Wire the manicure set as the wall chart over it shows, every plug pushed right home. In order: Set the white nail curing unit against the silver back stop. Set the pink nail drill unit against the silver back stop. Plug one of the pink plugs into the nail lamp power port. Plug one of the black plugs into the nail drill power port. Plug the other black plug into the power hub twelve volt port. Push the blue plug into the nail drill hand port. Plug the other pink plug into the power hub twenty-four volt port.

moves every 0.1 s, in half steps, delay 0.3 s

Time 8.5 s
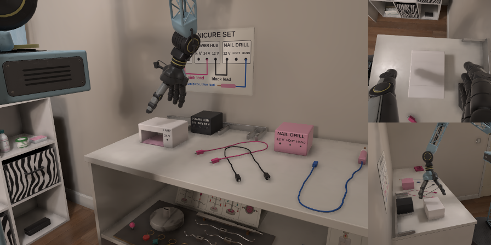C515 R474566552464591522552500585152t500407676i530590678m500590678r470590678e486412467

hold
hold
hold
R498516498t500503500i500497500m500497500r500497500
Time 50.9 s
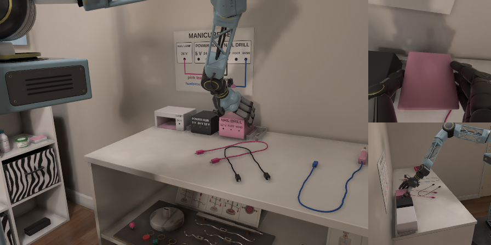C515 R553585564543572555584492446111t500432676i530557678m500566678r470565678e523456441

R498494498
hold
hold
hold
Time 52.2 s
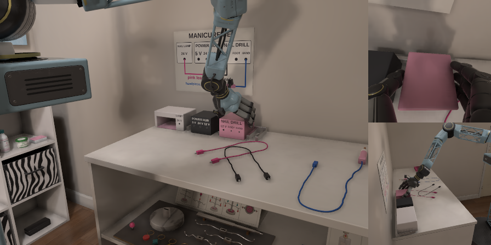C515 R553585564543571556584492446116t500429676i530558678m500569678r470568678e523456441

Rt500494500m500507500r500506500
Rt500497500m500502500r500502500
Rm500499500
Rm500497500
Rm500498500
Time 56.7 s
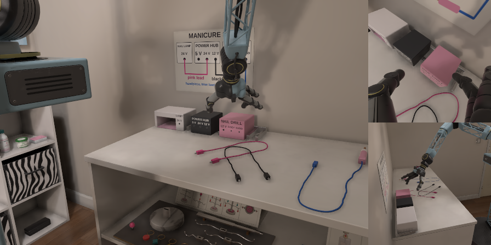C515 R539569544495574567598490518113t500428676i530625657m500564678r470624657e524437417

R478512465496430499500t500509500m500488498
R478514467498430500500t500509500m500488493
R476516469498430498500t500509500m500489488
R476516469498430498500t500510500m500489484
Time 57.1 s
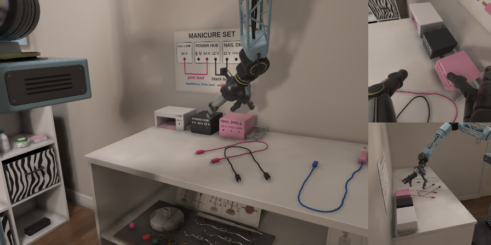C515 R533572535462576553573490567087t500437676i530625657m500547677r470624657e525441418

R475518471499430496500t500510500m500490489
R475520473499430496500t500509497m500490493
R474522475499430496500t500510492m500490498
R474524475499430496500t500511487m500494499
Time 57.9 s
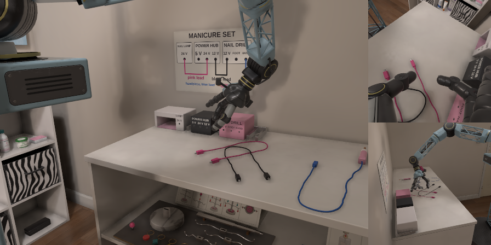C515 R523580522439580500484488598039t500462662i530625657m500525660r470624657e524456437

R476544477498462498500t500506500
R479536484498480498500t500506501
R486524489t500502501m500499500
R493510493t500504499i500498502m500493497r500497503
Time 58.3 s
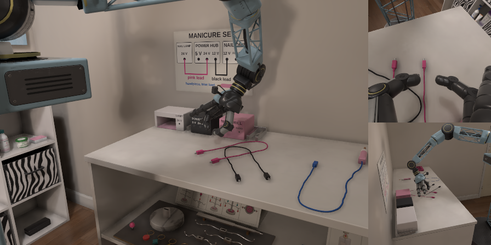C515 R518588518444580481454488588030t500470657i530625657m500523660r470624657e521461447

R498504498t500501500i500499500m500500501r500501500
Rm500499500
Rt500502501i500501499m500504502
Ri500505496
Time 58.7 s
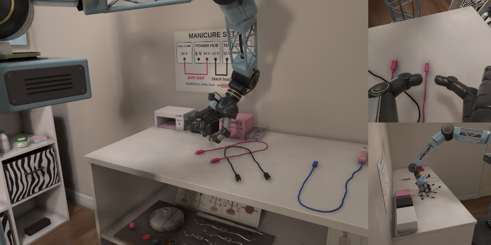C515 R516591516445581479451489587023t500473657i530623659m500520659r470624658e521462448

Ri500505496
hold
hold
R488514489
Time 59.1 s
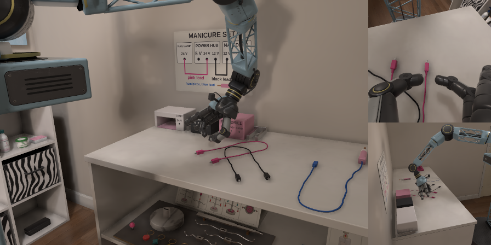C515 R516591516445581479451489587024t500475658i530625657m500523660r470624658e521462448

R475532481498502500500
R472542478498504500500
R475542483
R482536486
R487526491
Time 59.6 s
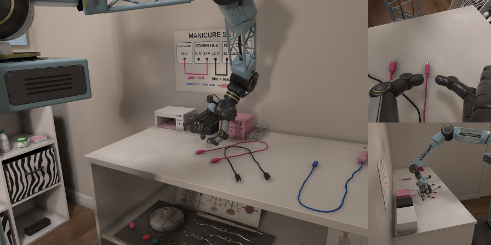C515 R512597513445581479452490587024t500475658i530623658m500523660r470624658e522463447

R494514497
hold
hold
hold
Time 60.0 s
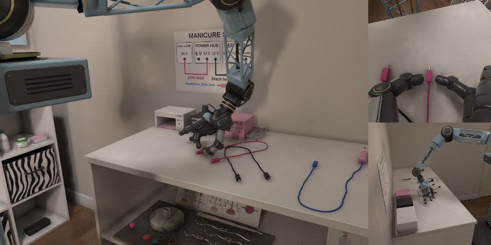C515 R510602511444581479453490588024t500475658i530623658m500523660r470624658e522466447

hold
Rt500504500m500496500
R500502500t500505500m500495500
Rm500495500
Rt500504500m500495500
Rt500503500m500495500
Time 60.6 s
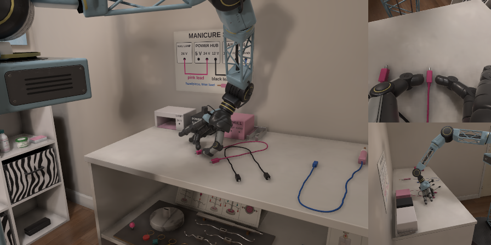C515 R510603511445581479453490588018t500479658i530623658m500519660r470624658e522466447

Rt500503500m500495500
Rt500504500m500495500
R500496500t500502498i500501499m500495497r500500499
R500480500t500507495i500498502m500487492r500497502e502488490
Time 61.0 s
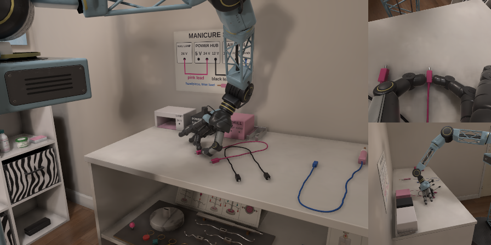C515 R510603511445581479453490588010t500481658i530623658m500515661r470624658e522466447

R497460504500502500500t500511492i500494505m500479486r500494505
R491444517502514500500t500513491i500491507m500478485r500493505
R482440531506530499500t500515492i500491507m500477486r500494504
R478456539508548500500t500516491i500493505m500476485r500496503
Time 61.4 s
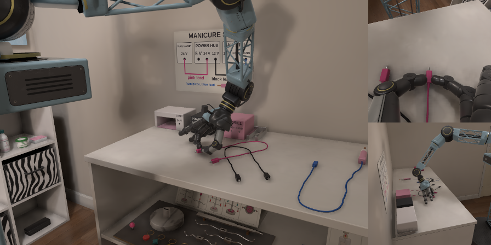C515 R510599512445581480453490588007t500483657i530621661m500513659r470617663e522464446

R478476541510560500500m500475484r500499501
R478490539512564500500i500499501r500501499
R476492538513566498500
R474494538513566498500
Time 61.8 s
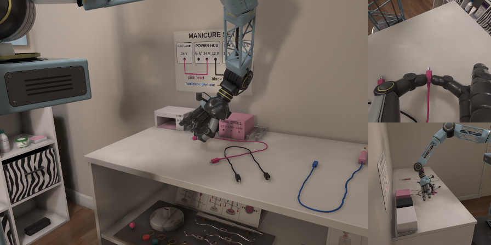C515 R505590520442582501481486597006t500483658i530607671m500512660r470608671e523454438

R474494538513568498500r500496502
R474496538515568499500r500494503
R474496540515566499500
R474498540513566498500r500494503
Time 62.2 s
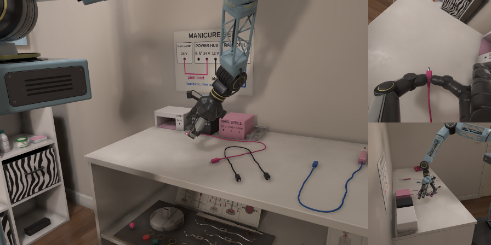C515 R500589529451581532526478594006t500483658i530608670m500512660r470608670e525447428

R472500541513566498500r500494503
R472500539509564494500
R472500537506562491500r500495502
R472502541504560489500
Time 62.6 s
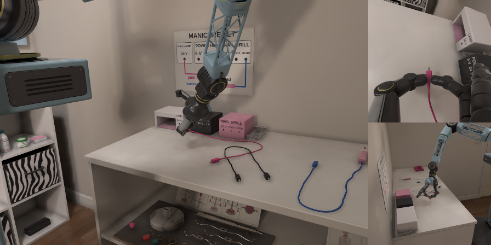C515 R495588539477577559569470566006t500483658i530608670m500512660r470599674e525446424

R472506541502562488500
R471506543500564488500
R469506545501566486500
R468506547501566486500
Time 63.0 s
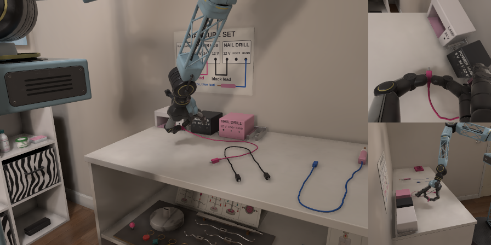C515 R491588547509576564588464531006t500483658i530608670m500512660r470595676e522446436

R471508545501566486500
R470510547499566485500e430552629
R470510551499566485500e425562624
R472512558499562485500
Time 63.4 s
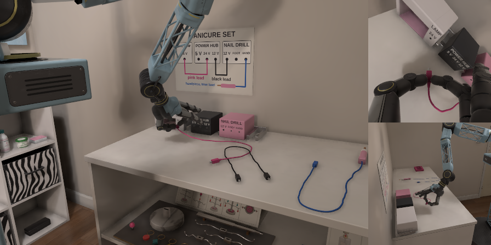C515 R486589556542574553590457488006t500483658i530608670m500512660r470595676e512451460

R477514567500556488500
R489516567500538492500
R505518560
R516514544
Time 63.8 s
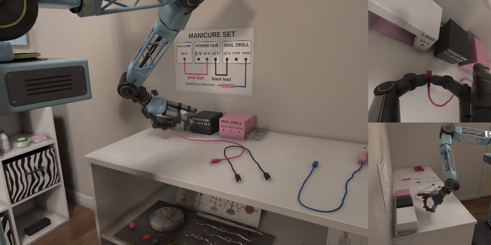C515 R482591567563570533576452457006t500483658i530608670m500512660r470595676e497463483

R515510529
R509506518
hold
R500500500
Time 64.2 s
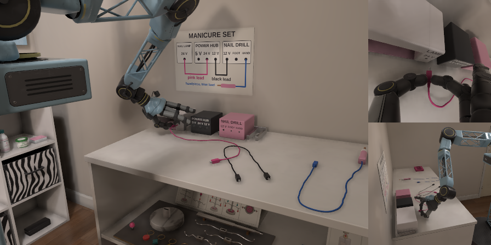C515 R484594576567570527572450452006t500483658i530608670m500512660r470595676e491469489

hold
hold
hold
R500500502498502498500
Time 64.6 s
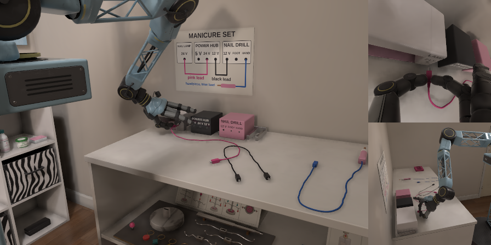C515 R484595577567569528572450452006t500483658i530608670m500512660r470595676e491469489

R499500506497502493500
R498502508496500491500
R500502508496500491500
R501502506496500491500
R499502506496500491500e483512515
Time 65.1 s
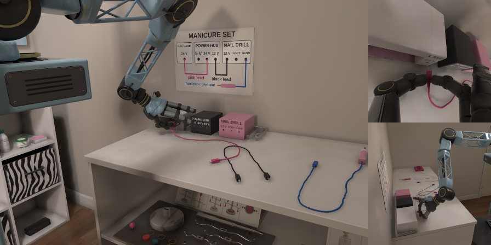C515 R484595578569567526570447452006t500483658i530608670m500512660r470595676e488470492

R500502508495502493500
R504500509
R506500509500500500500
R508498510
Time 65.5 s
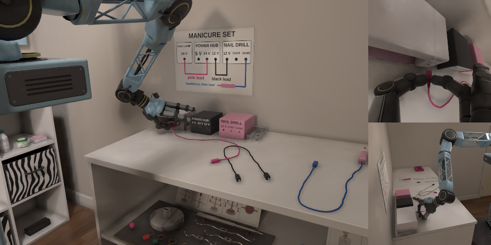C515 R484595580573564524567441454006t500483658i530608670m500512660r470595676e485472495

R506498509
R506498511
R508498514
R509500514
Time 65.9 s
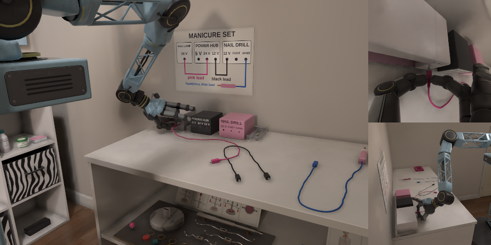C515 R485595581573564523567441454006t500483658i530608670m500512660r470595676e484473495

R511500516
R513500517
R513500517
hold
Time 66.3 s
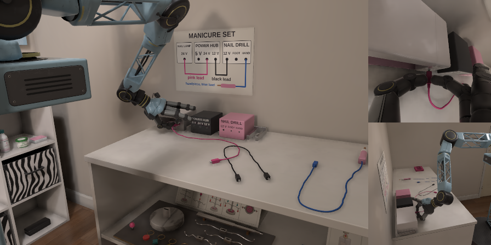C515 R486595582573564523567441454006t500483657i530608670m500513660r470595676e484473495

hold
hold
R507498505t500514491m500477485
R504498501t500506496m500489494
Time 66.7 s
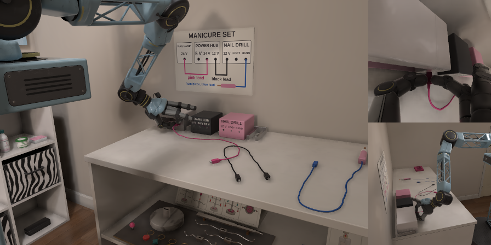C515 R487595583573564523567441454006t500483657i530608670m500513660r470595676e484473496

R503498496t500500499m500499500
R501498494t500499500m500501500
hold
R499498496t500499500m500502500
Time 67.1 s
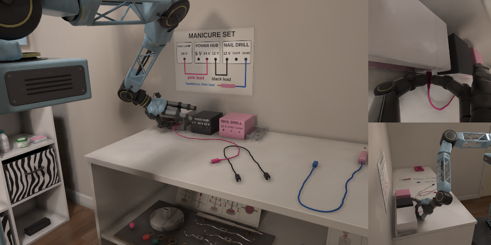C515 R487595583573564524567441454006t500483657i530608670m500512660r470595676e484473495

R491484492t500498500m500502500
R483470482t500494500i500503498m500507500r500505497
R485458460500504500500t500491501i500509494m500508500r500516491e518464481
R499458435502510500500t500493499i500512491r500520488
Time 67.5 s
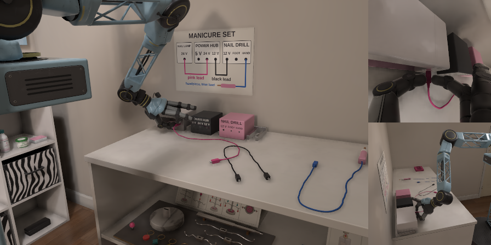C515 R486594582573564524566441454010t500481658i530608670m500514660r470595676e484472495

R521470414506528503500t500498500i500510492r500518489
R537484403509548504500i500509492r500512492
R545492407509560504500t500502500i500505496m500501500r500509493e536514470
R543494415511564506500i500505496r500507494
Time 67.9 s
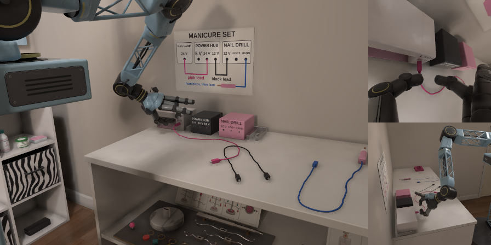C515 R487586567575565516561444444025t500474658i530619662m500522660r470615664e489465490

R541496416511566506500i500505496r500505496
R541496416511568504500i500503497
R540498418511568504500r500502499
R542498419511566506500e549518446
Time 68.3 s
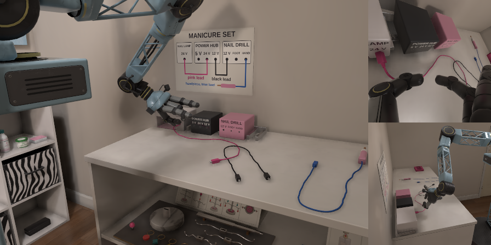C515 R495584549573568489532453418024t500475658i530623658m500523660r470624657e498467483

R543498417511566506500e553518439
R545500415511568506500e554518433
R543502417512568502500e549520434
R543504415511566498500
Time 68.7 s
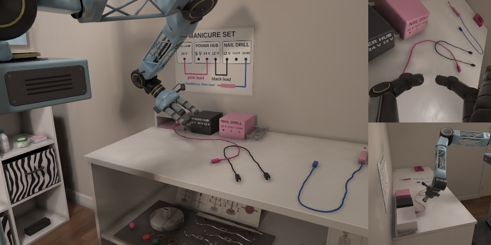C515 R504584531559573464492461408024t500475658i530624657m500523660r470624658e507470472

R543506415509566494500
R543506415508566491500e528482448
R543508415508566491500e526478448
R543506417508564489500e531486437
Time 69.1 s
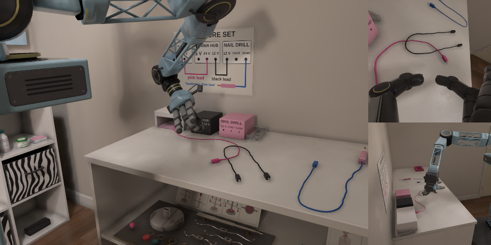C515 R511585515542575449455469417024t500475658i530625657m500523660r470624658e517472458

R543510415508564489500e538506418
R545510415508566489500
R543510415508566491500
R544510413510564492500
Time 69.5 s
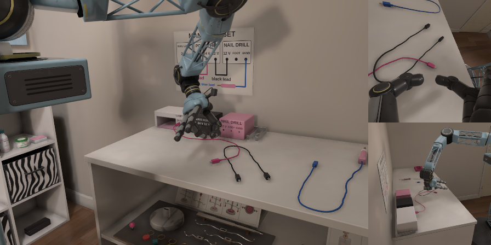C515 R520587495519577439416480449024t500475658i530625657m500523660r470624658e523470445

R547512407508558491500e530498390
R547512405508550491500e525500393
R539512414505534495500e518500410
R532510431502518498500e511498435
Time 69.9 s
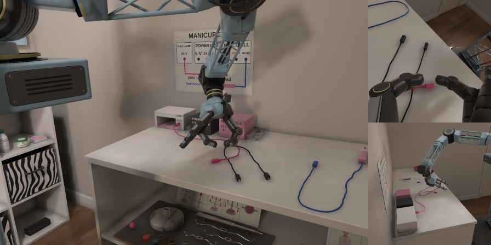C515 R528589479499580440402487485024t500475658i530625657m500523660r470624658e530470424

R519508453e506500460
R514504472
R507502487
hold
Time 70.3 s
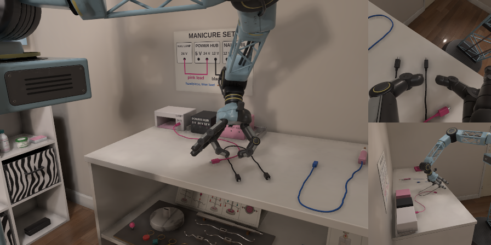C515 R535591464491581443401490501024t500475658i530625657m500523660r470624658e533469409

hold
hold
hold
R498516487500496498500
R497534473500492498500
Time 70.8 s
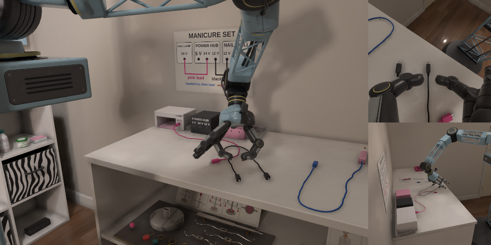C515 R535591463491581443401490501024t500475658i530625657m500523660r470624658e533469408

R496544467500492500500
R499544471500494500500
R500536480
R500524488
R499512494
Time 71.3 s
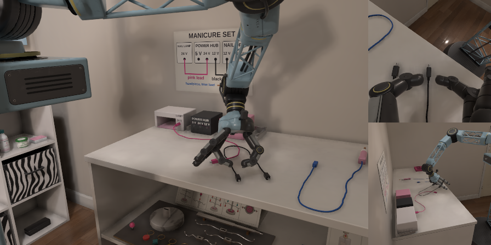C515 R535598458494581442401490497024t500475658i530625657m500523660r470624658e533472406

R500504498
Re501508496
hold
hold
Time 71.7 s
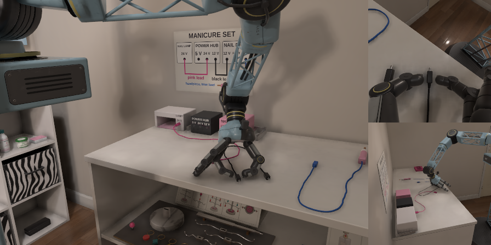C515 R535603456495581442401490496024t500475658i530625657m500523660r470624658e533474405

hold
hold
R500502500t500503500m500497500
Rt500505500m500495500
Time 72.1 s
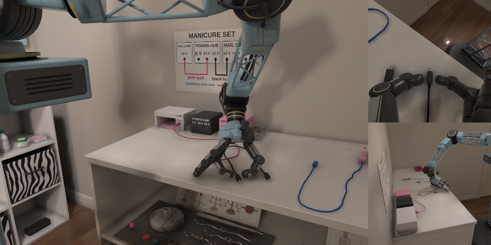C515 R535603456495581442401490496024t500475658i530625657m500523660r470624658e534475405

R500502500
Rt500504500m500495500
Rt500503500m500495500
Rt500503500m500495500
Rt500503500m500495500
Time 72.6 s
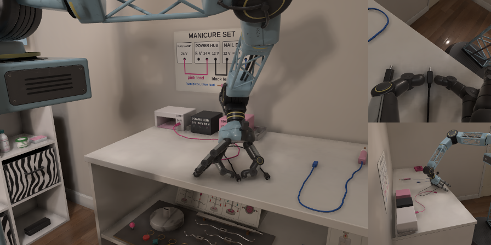C515 R535603456495581442401490496016t500479658i530625657m500518660r470624658e534475405

R500496500t500499500m500499500
R500478500t500505497i500497503m500490494r500499501
R499458506500498500500t500511493i500493506m500481487r500496504
R496442532497486504500t500516490m500475483r500492507
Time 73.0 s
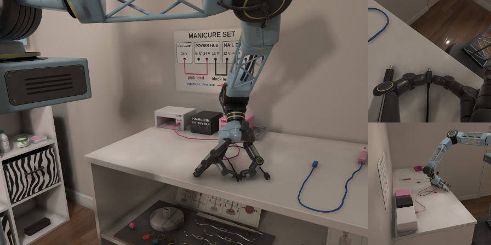C515 R535603456495581442401490496010t500481658i530625657m500514661r470624658e534475405

R493440558495470505500t500515491i500492506m500477485r500491507
R489456575492452509500t500516491i500492506m500476485r500492506e489482577
R487476575490440510500i500492506r500492506e486494583
R488490571489434512500i500492505r500492505
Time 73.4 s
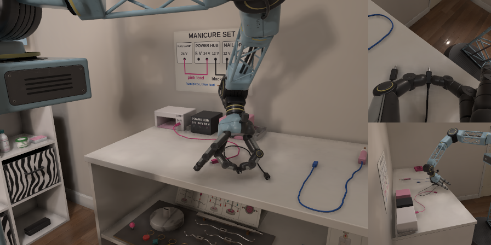C515 R535594459498581441401489489007t500482657i530618662m500512659r470619662e533468409

R488492571490432510500i500492505r500492505
R488490571490432510500i500492505r500496502
R489494569490432510500i500492505r500495503
R489494569490432510500i500492504r500495503e481490553
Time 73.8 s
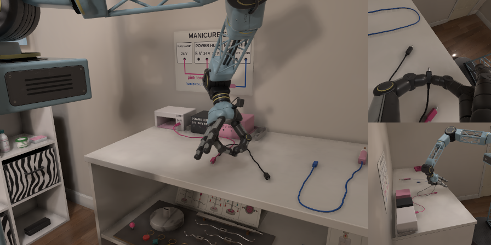C515 R533589477520577440419479445006t500483657i530608670m500512659r470607671e529466426

R489496567492432511500
R489498567490434508500
R489500567489434506500i500496501
R489502569488432500500
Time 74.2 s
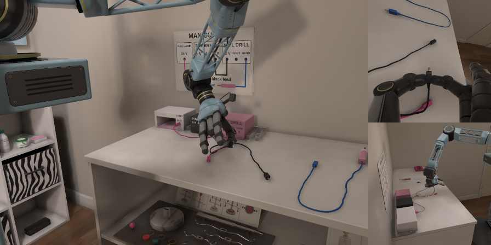C515 R531588491542576450456468416006t500483657i530598675m500512659r470602674e525464438

R489502567489432496500e477488546
R489504565487432493500
R489508565487432495500
R491510566487432493500
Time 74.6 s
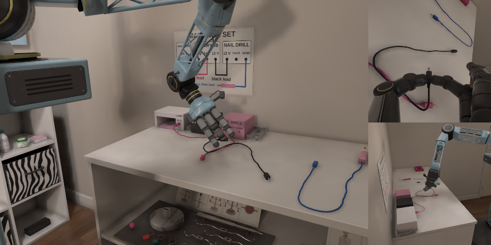C515 R530588506561572467500459409006t500483657i530594676m500512659r470601674e520460449

R492510564489434494500
R492510564489432496500e486484518
R493510566489434496500e489486512
R498514575491440496500e489494516
